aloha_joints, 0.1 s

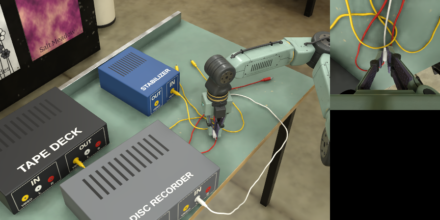R joints 73 95 -80 126 100 -95 -72, 603 -66 28, 0 0 -100, -81 -59 0, 11. Torso joints 602. Base. Camera 322 845 1038, 32 -64 -70, -90 -44 -1
[1.281, 1.658, -1.403, 2.200, 1.740, -1.655, -1.264, 0.09, 0.602, 0.000, 0.000, 0.000]

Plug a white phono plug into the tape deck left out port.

[1.222, 1.667, -1.397, 2.174, 1.749, -1.660, -1.230, 0.00, 0.602, 0.000, 0.000, 0.000]
